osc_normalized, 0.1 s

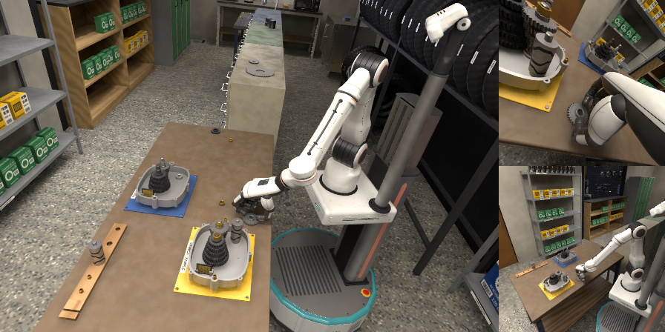R 487 186 11, 5 -2 -100, 90 -43 6, 18, tips 24 39 155, 24 95 157, 9 62 105, -14 57 94, -31 55 85. Base. Camera 703 1017 839, -18 -80 -57, -98 15 10

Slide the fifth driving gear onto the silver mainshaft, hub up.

[0.000, 0.000, 0.000, 0.000, 0.000, 0.000, 0.81, 0.000, 0.032, 0.000, 0.001, -0.032, 0.000, 0.000, 0.000, 0.000, 0.000, 0.000, 0.000, 0.000, 0.000, 0.000, 0.000, 0.000, 0.000]
